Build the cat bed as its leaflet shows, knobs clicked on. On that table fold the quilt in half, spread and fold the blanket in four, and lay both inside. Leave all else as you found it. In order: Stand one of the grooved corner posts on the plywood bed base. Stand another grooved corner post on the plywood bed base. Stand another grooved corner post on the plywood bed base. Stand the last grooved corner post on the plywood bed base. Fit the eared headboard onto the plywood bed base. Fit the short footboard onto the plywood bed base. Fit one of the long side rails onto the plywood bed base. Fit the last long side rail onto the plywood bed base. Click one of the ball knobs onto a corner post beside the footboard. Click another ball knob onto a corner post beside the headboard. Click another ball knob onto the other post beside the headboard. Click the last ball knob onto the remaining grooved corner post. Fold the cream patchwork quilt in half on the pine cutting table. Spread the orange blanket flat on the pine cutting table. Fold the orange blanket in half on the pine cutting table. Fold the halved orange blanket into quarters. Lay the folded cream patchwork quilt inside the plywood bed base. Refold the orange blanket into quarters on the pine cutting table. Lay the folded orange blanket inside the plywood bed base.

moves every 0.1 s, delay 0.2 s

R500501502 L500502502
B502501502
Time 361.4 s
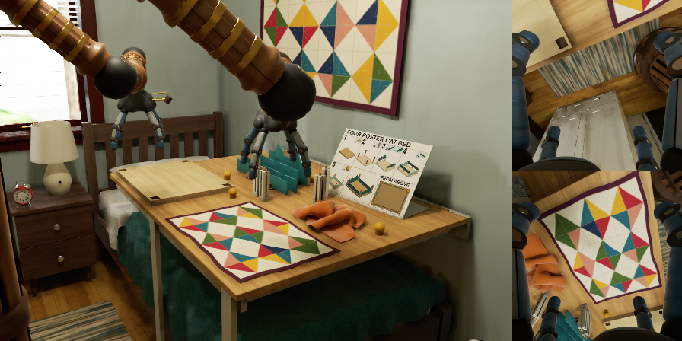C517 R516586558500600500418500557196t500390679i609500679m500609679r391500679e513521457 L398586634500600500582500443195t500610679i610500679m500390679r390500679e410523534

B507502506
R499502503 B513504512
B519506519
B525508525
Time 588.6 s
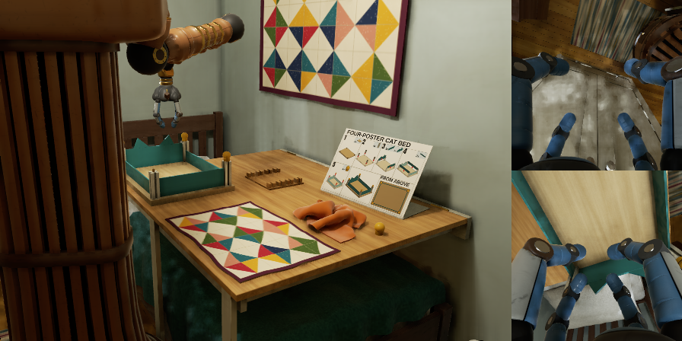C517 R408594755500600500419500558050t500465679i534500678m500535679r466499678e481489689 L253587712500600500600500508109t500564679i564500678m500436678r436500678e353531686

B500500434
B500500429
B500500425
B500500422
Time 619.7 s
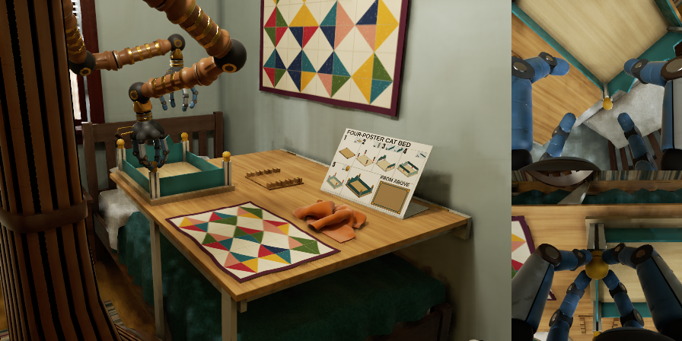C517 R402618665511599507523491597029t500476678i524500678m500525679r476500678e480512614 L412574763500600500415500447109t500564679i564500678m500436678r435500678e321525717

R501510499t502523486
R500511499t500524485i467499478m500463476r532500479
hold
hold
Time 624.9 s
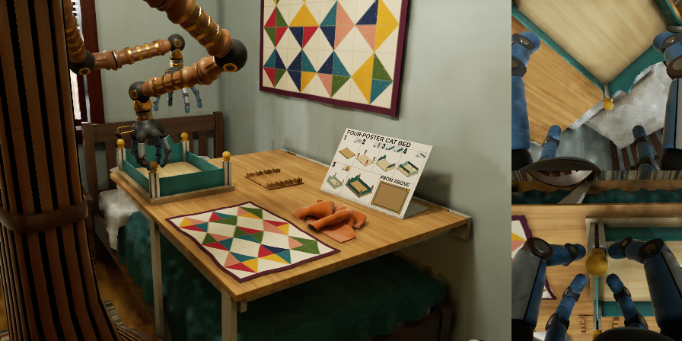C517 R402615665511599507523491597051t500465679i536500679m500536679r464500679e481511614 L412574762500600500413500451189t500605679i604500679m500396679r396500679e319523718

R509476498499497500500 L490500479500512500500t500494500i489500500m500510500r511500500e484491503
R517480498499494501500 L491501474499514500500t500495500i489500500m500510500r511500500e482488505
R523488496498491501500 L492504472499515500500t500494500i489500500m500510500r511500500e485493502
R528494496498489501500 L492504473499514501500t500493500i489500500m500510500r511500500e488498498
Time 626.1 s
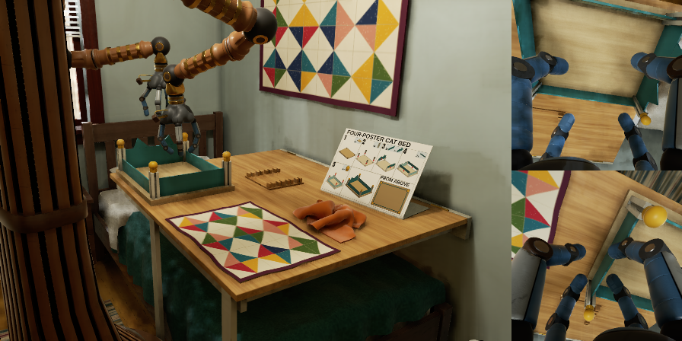C517 R434601662504600504480497598051t500465679i536500679m500536679r464500679e505487601 L400578729500600500401500511117t500573679i562500679m500436679r438500679e298522713

R533498496498487502500 L493504471500514500500t500488500i487500500m500513500r513500500
R533498496498487502500 L493505470500514501500t500488500i487500500m500513500r513500500
R532500496498488501500 L494505470499514501500t500488500i487500500m500513500r513500500
R532501498498488501500 L497504470499514500500t500487500i487500500m500513500r512500500
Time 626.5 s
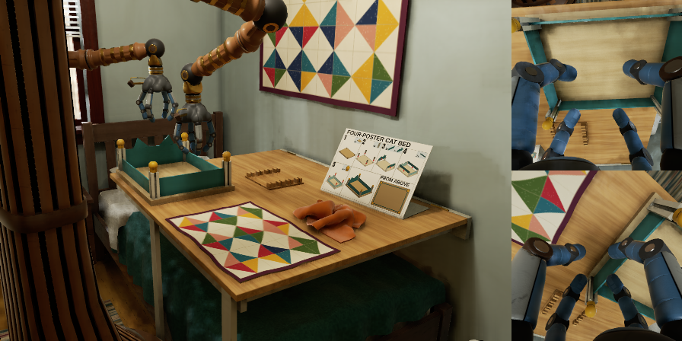C517 R448600660501600502460499592051t500465679i536500679m500536679r464500679e512479595 L397580717500600501406500533087t500558679i547500679m500452679r453500679e293521711

R529502499499488501500 L500504469499514500500t500487500i494500500m500507500r506500500
R525502499499489500500e505487496 L503505468500514500500t500487499i495500499m500506499r505500499
R521503498500491500500e503490498 L508506466500515500500t500497499i497500499r503500499
R519504499500491500500e503492497 L511506465499515500500t500495498i488500496m500513496r512500496
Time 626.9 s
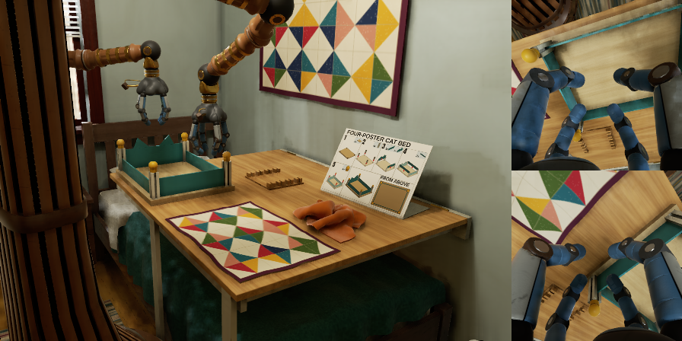C517 R461601660500600500444500583051t500465679i536500679m500536679r464500679e515474591 L396582704500600500415500553060t500542679i537500679m500463679r463500679e293521712

R520505499500491500500 L512506465499514500500t500498500i499500500m500501500r501500500
R519505499500491500500 L514505465500514500500t500497501
R519506500500491500500 L514505465500514500500t500498501
R519506500500491499500 L513506466500514500500t500499500i501500500m500499500r499500500
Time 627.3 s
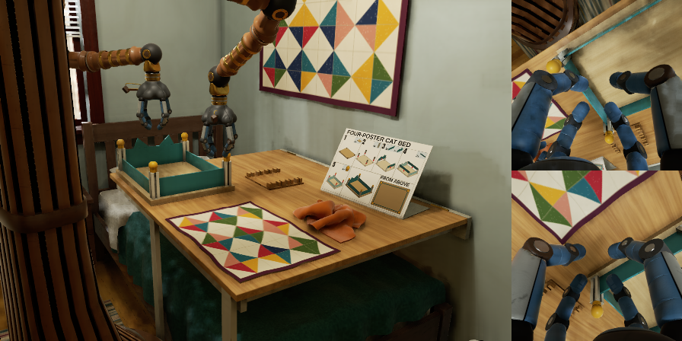C517 R470602660499600499433500574051t500465679i536500679m500536679r464500679e516472589 L401584688500600500429500571051t500538678i532500678m500468678r468500678e301522714

R519506499501491499500 L513506466500514500500t500493497i489500496m500511496r511500496
R518505499501491500500 L513505466500514500500t500498500i501500500m500499500r499500500
R519505500500491500500e502495498 L513505465499514500500t500498499i497500499m500503499r503500499
R519506500500491500500e501496500 L513506465499515500500t500501502i506500502m500494502r494500502
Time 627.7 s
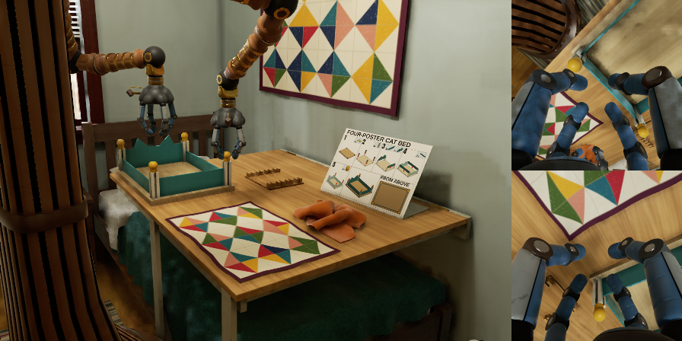C517 R478605660500600500423500564051t500465679i536500679m500536679r464500679e517471587 L407587674500600500446499584042t500533677i528500677m500471677r471500677e313524716

R518506500500491500500e501500498 L513506466500515499500t500501501
R518505500500492500500e502507492 L513506466500514499500
R517506500501491500500e503512487 L513506465500514500500
R515508499501491499500e501511492 L513506466500514500500
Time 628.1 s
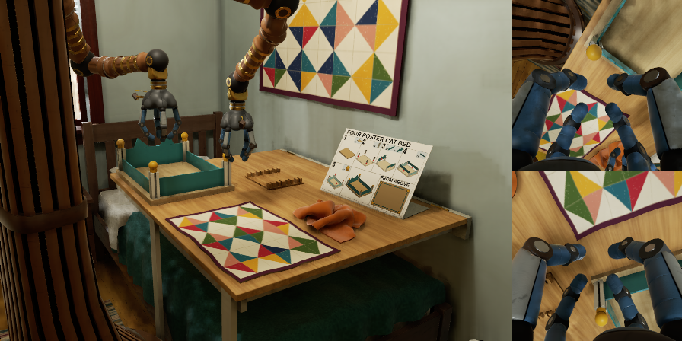C517 R487607660499600499415500553051t500465679i536500679m500536679r464500679e518472585 L413589659500600500467500594049t500535679i534500678m500466679r466500678e327526716

R513509499500491499500 L514509467499514500500
R511509500500492500500 L514512469499514499500
R509512500500493500500 L514517470500513499500
R506514500500493500500 L515522470500512499500
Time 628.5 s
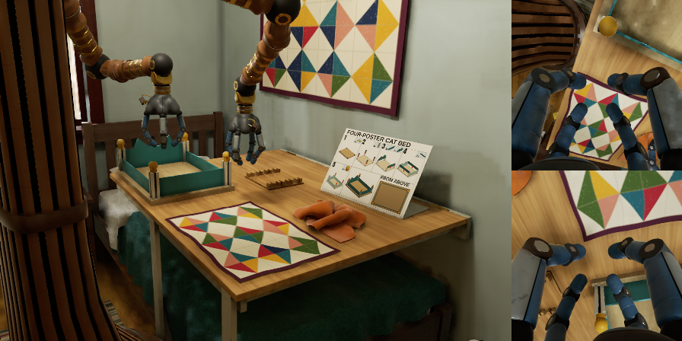C517 R493611660499600499408500540051t500465679i536500679m500536679r464500679e518476583 L419593644499600500488500599050t500535679i534500678m500466679r466500678e342529713

R504516500501494499500e497516497 L516526470499512499500
R502517499501494499500e497522492 L516527472500512499500
R500519498500494500500e495520497 L515528473500512499500
R499519499500495500500 L514529475499512499500
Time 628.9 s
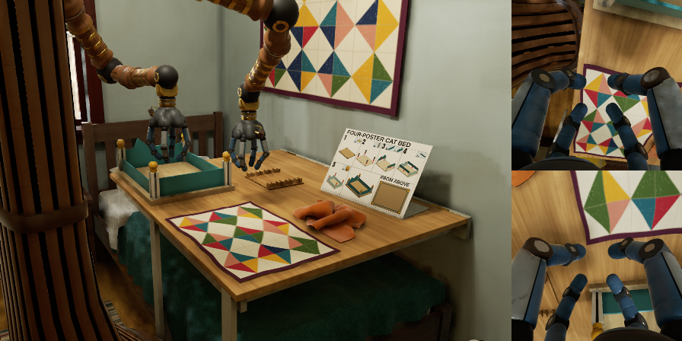C517 R496618660500600500405500531051t500465679i536500679m500536679r464500679e517483581 L426604631499600500508500600050t500535679i534500678m500466679r466500678e355533706

R499521500501495499500 L512533480499510499500e517507485
R498523500501496499500 L509537485500507499500e505514481
R498524500 L504539492e497515483
R498524500 L501540497e495510489
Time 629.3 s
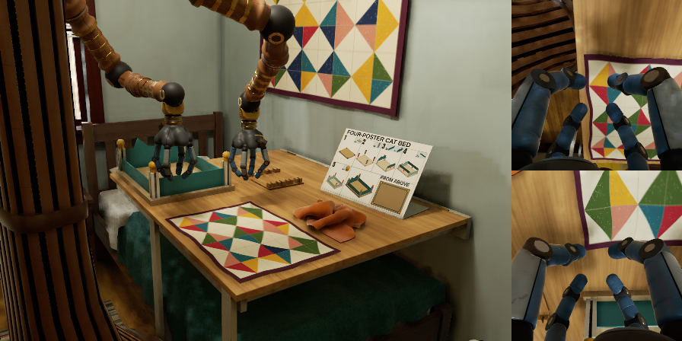C517 R496627660500600500403500523051t500465679i536500679m500536679r464500679e514490583 L432618622499600500523500597050t500535679i534500678m500466679r466500678e363538698

R499522500e491521499 L499537500e496507492
R499520499e491524494 L499532501
R499515499e493518496 L499525500
R499510500 L499517500
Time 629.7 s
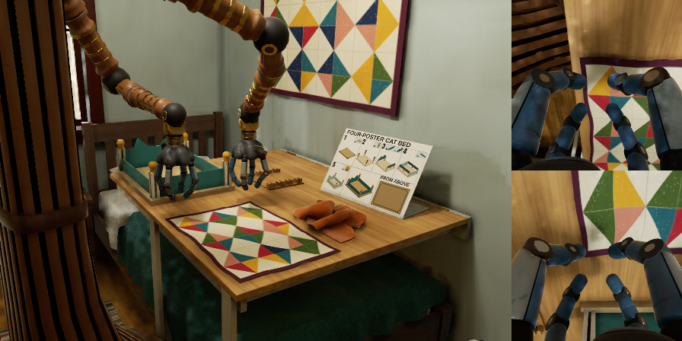C517 R496637660500600500403500523051t500465679i536500679m500536679r464500679e510499582 L432634621499600500523500597050t500535679i534500678m500466679r466500678e362542693

L499508500
R498502499 L499503500
hold
hold
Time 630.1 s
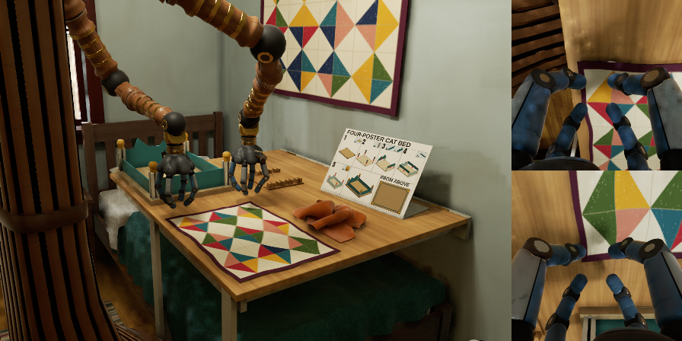C517 R496640660500600500403500523051t500465679i536500679m500536679r464500679e508502582 L432639621500600500523500597050t500535679i534500678m500466679r466500678e361543692

R499500500
L499500500500501500500
hold
R498500501
hold
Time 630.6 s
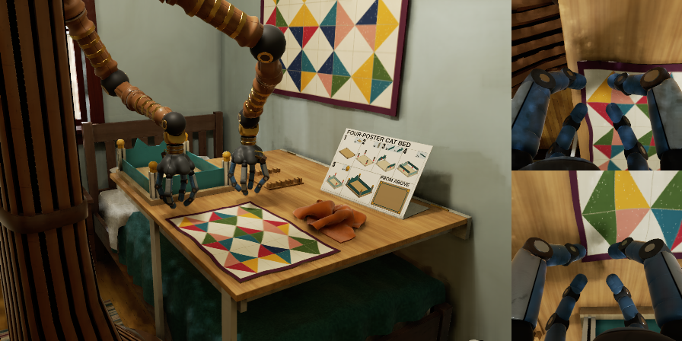C517 R496640660500600500403500523051t500465679i536500679m500536679r464500679e508502582 L432639621500600500524500597050t500535679i534500678m500466679r466500678e361542692

hold
hold
R499504499 L498505499
R499509499 L498511499
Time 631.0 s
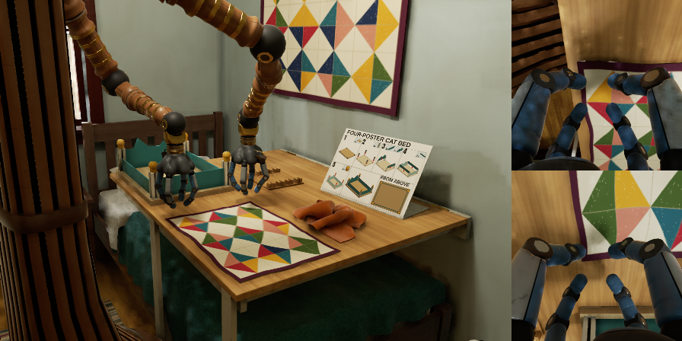C517 R495640660500600500403500523051t500465679i536500679m500536679r464500679e508502582 L432639621500600500524500597050t500535679i534500678m500466679r466500678e361542692

R499515499 L498516499
R500518498 L498519499500499500500
R499519498 L498521499
R499519498 L498520499
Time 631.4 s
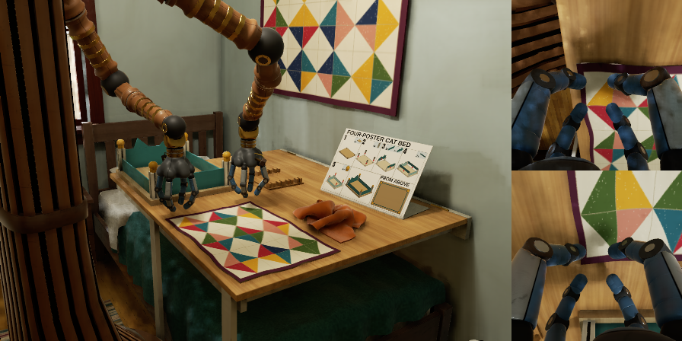C517 R496644660500600500403500523051t500465679i536500679m500536679r464500679e506506583 L432644621499600500524500597050t500535679i534500678m500466679r466500678e361544690

R499515499 L498516499500500499500
R499511499 L498512499
R500505499
R499502499 L499502500
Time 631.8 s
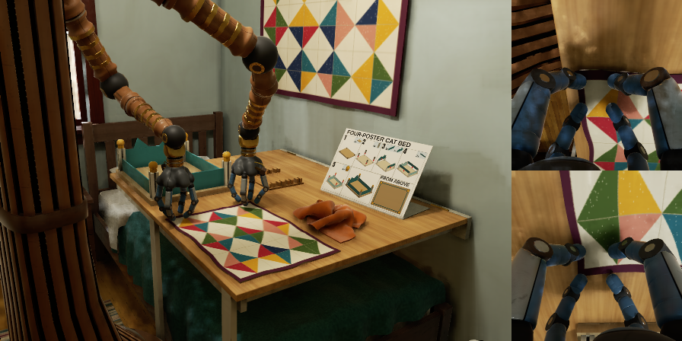C517 R496652660500600500403500523051t500465679i536500679m500536679r464500679e502511584 L431652620500600500523500597050t500535679i534500678m500466679r466500678e361545687

hold
hold
R499502500 L499502499
R499503500 L499503499
R499504499e499498506 L499503500
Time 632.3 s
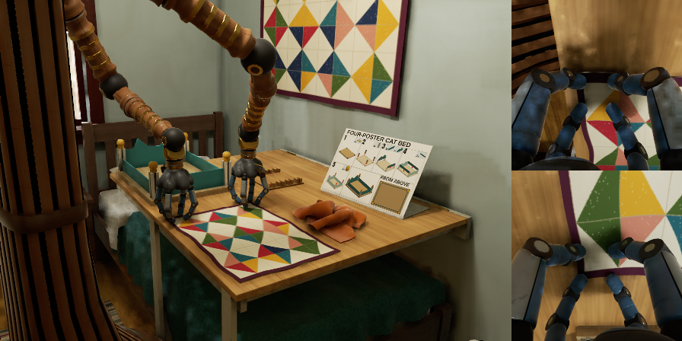C517 R496653659500600500403500523051t500465679i536500679m500536679r464500679e502512584 L431653620500600500523500597050t500535679i534500678m500466679r466500678e361546687

R499504499e499498505 L499503500
Rt500499500e499500503 L499503500
hold
R499502500r500499499
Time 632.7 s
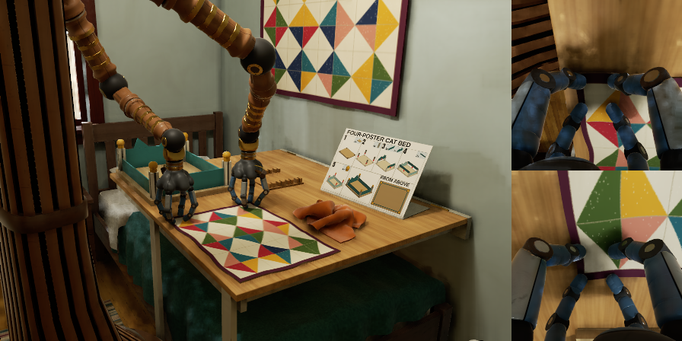C517 R496654659500600500403500523051t500465679i536500679m500535678r464500679e501511585 L431654620500600500523500597050t500535679i534500678m500466679r466500678e361546686

hold
Rt500502501i497500500m501498501r503499500 Lt500497500i498500500m500502500r502500500
R498502499t500507500i492500500m500492500r509500500 L500501501t500492500i493500500m500508500r507500500
Rt500511500i489500500m500488500r511500500 L501501501t500496500i498500500m500502500r502500500
R497502499t500505498i492500497m500492497r507500497 L501502501t500490496i486500494m500515494r515500494
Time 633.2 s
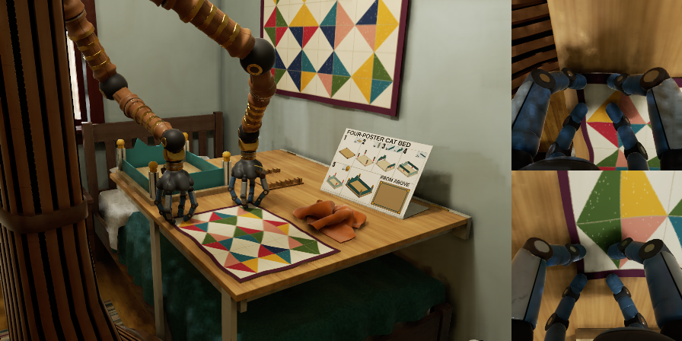C517 R496654659500600500403500523047t500467679i533500679m500534679r467500679e501511585 L431654620500600500523500597045t500532679i532500679m500468679r467500679e361546687

R497502499500500500500t500514493i478500489m500479489r520500490 L500502501t500482491i473500486m500527486r527500486
R497502499t500522488i468500481m500469481r530500482 L500501501t500476487i466500480m500534480r534500480
R497501499t500521489i471500483m500472483r528500483 L501500501t500484491i477500486m500523486r523500486
R497500499t500513493i480501488m500480488r519501488 Lt500489494i484500491m500514492r513499493
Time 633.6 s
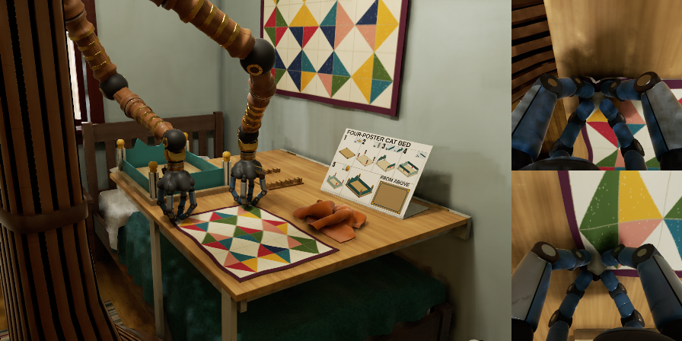C517 R495654659500600500403500523012t500483673i515499672m500515672r485499672e501512585 L432654621500600500523500597006t500516672i512500669m500490669r490501668e361546686

Rt500511493i482501489m500482489r518501489 L500501500t500491495i486501492m500513493r509497496
Rt500510495i484501491m500484491r516501491 Li487501493m500512493r507497496
Rt500508496i486501493m500486493r514501493 Lt500492496i488501494m500511494r506497497
Rt500507497i488501494m500488494r512501494 Lt500494498i491501496m500508496r504497499
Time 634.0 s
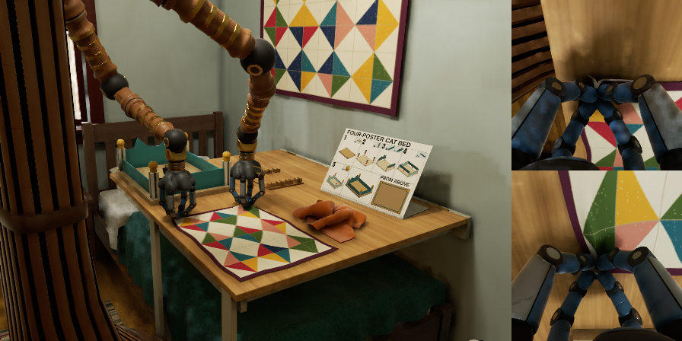C517 R494654659500600500403500523011t500484674i514499673m500514673r485499673e501512584 L433654621500600500523500597006t500515673i511500671m500490671r493502668e362546686

Rt500506497i490501495m500490495r511501495 Lt500495498i493500497m500506497r502498500
Rt500505498i492501496m500492496r508501496 Lt500496499i495500498m500505498r501498501
R498500499t500507496i489501494m500489494r511501494 Lt500493497i491501496m500509496r504498498
Rt500515491i478501486m500479486r522501486 L500501500t500486491i481501487m500519487r514498490
R498501499t500517490i476501484m500476484r524501484 Lt500484490i479501486m500521486r517498489
R497501499 L500501501t500484490i479501485m500521486r516498489
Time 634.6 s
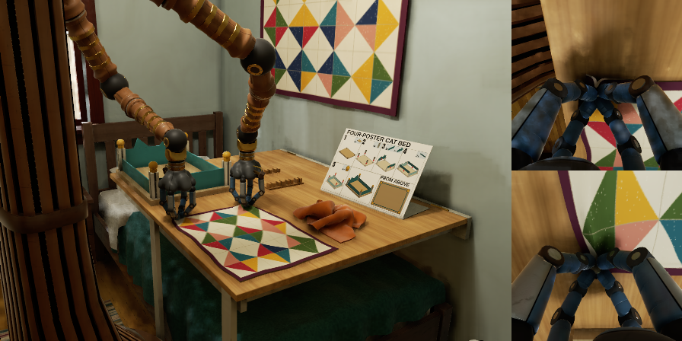C517 R494654658500600500403500523011t500484675i514499674m500514674r485499674e502511584 L433654621500600500523500597006t500515675i511499672m500489672r493502670e362546686

R497500498i476501484r524501484 L501500501
R497500498 L501500501r516498489
Rm501476484 L500501501i479501485m500521485
R498501499t500517489i476501483r525501483 Lt500484490
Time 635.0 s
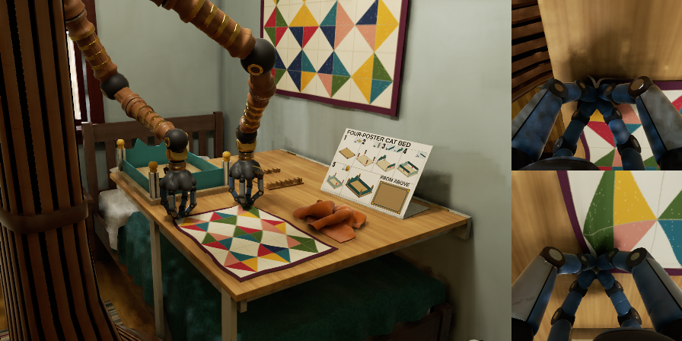C517 R494654658500600500403500523010t500485675i513499674m499514674r485499674e502511584 L433654621500600500523500597004t500514675i511499672m500490672r494502670e362546686

L500501500
Li478501485
hold
hold
Lm500522485
hold
Lr517498488
Lt500483489
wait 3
R499501499
hold
hold
L499500500
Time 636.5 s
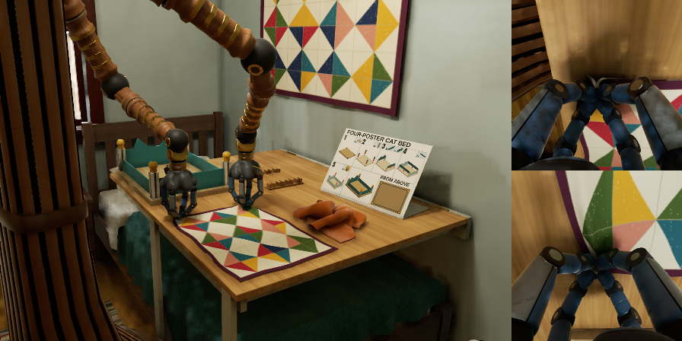C517 R493654658500600500403500523009t500485675i513499674m499514674r485499674e502511584 L434654622500600500523500597004t500514675i510499673m500490673r494502670e362545686

R499497500 L499496500
R499492500 L499492500
R499486500 L498486499
R499481500 L498481499
R500476500 L499477499
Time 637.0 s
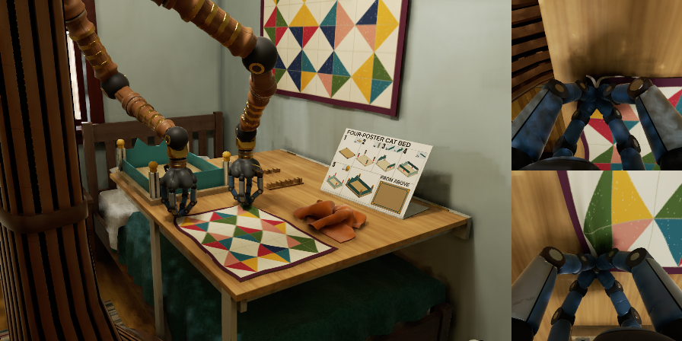C517 R493651658500600500403500523009t500485675i513499674m500514674r486499674e504509583 L434650622500600500523500597004t500514675i510499673m500490673r494502670e362545688

R499473500 L499475500i477501484
R500472500e513479498 L498474500
R499473501e511479500 L498473499
R500473501e511479498 L499473499
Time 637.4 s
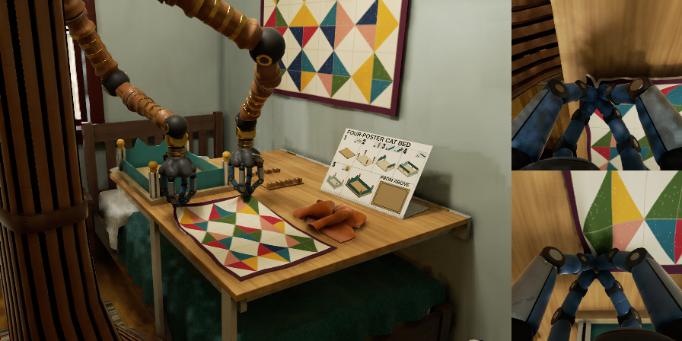C517 R493640658500600500403500523009t500485675i513499674m500514674r486499674e508504580 L434640622500600500523500597005t500514675i510499673m500490673r494502670e362543691

R500473500 L499474500
R499475500 L498476500
R499479500 L498479499
R499485500 L499485499
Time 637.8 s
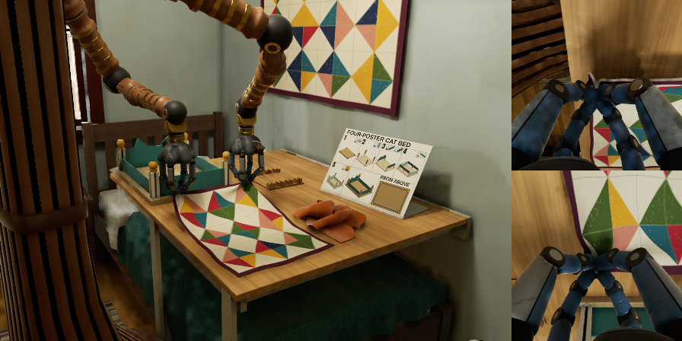C517 R494627658500600500403500523009t500485675i513499674m500514674r486499674e514494578 L433627622500600500523500597005t500514675i510499673m500490673r494502670e362540696

R499490500 L499491500
R499495500 L499496500
hold
R499500500
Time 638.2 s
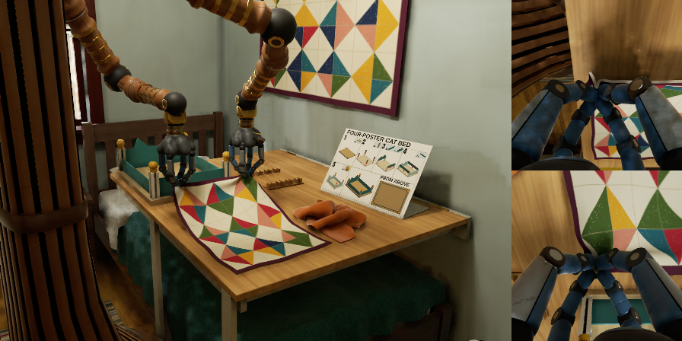C517 R494622658500600500403500523009t500485675i513499674m500514674r486499674e515491577 L433621621500600500523500597005t500514675i510499673m500490673r494502670e363539697

hold
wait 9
R498497501 L498497501
R497492503 L497493503
R496487506 L496488506e495497506
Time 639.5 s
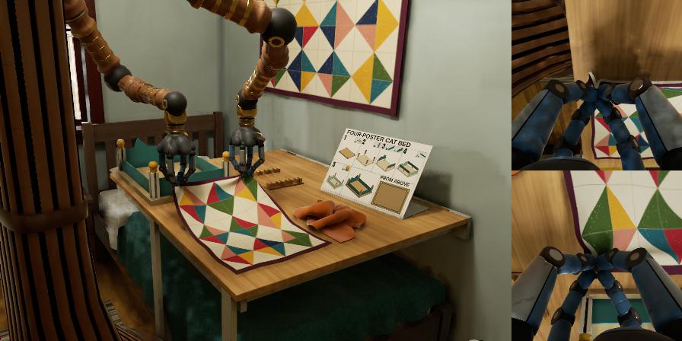C517 R494621658500600500403500523009t500485675i513499674m500514674r486499674e516490577 L433621622500600500523500597005t500514675i510499673m500490673r494502670e363538697

R495484508 L495484508
R494481510e501487510 L494481509
R494479511e501485511 L494479510
R494477511 L495478510
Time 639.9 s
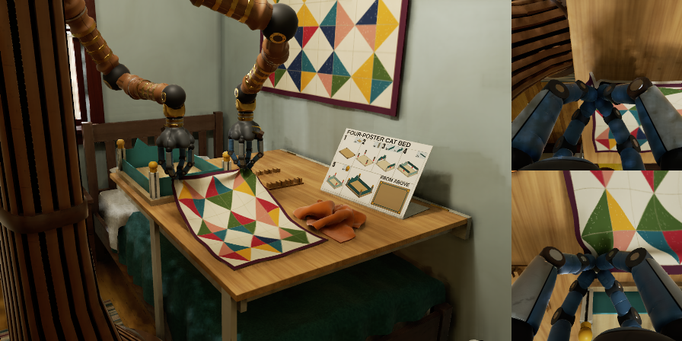C517 R492614662500600500403500523009t500485675i513499674m500514674r486499674e516486579 L432614625500600500523500597005t500514675i510499673m500490673r494502670e360536700

R494477511 L494478510
R495477511 L494478510
R494477511 L494478511
R493478511e500485510 L494478511
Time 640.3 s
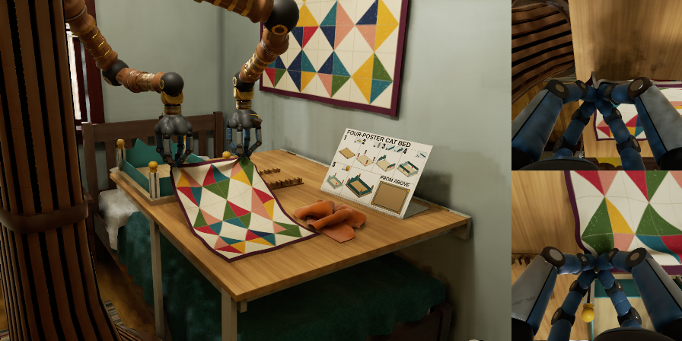C517 R490604667500600500403500523009t500485675i513499674m500514674r486499674e517480582 L430604630500600500523500597005t500514675i510499673m500490673r494502670e358533706

R493478512 L493479512
R493479513 L492479512
R493479513 L493479513
R492479514 L492480513
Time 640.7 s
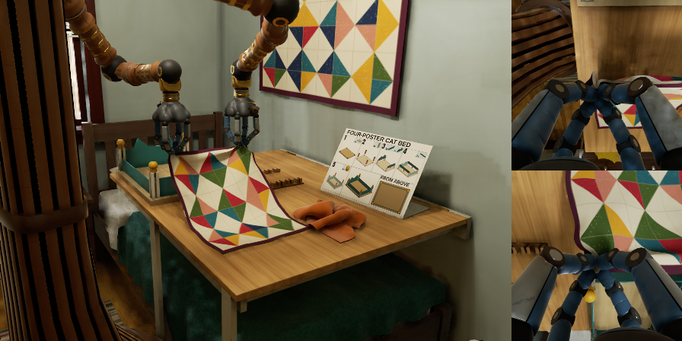C517 R488595672500600500403500523009t500485675i513499674m500514674r486499674e517476585 L428595635500600500523500597005t500514675i510499673m500490673r494502670e356530709

R491481514 L492481514m500523484
R491481514e496487514 L491481515
R491481514 L491482514
R492482513 L492484513e497481516
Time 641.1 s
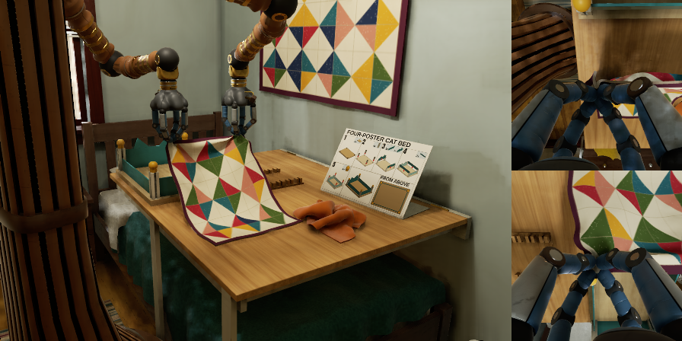C517 R485585679500600500403500523009t500485675i513499674m500514674r486499674e516470590 L424584642500600500523500597005t500514675i510499673m500490673r494502670e352524716

R493485511 L493486510e503474519
R496489508 L495489508e502480515
R497493505 L497493505e499490508
L498497502
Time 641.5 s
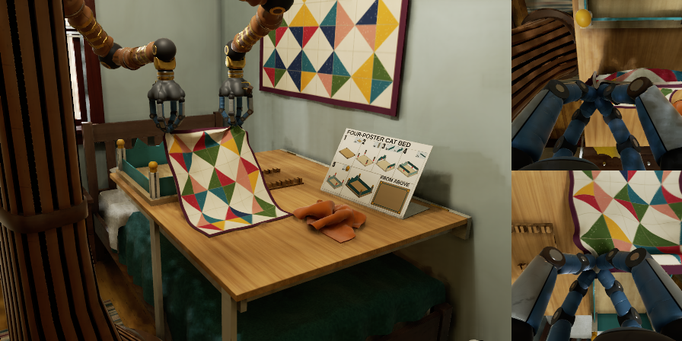C517 R482578685500600500403500523009t500485675i513499674m500514674r486499674e515467595 L421578647500600500523500597005t500514675i510499673m500490673r494502670e351516723

R499499499
hold
hold
hold
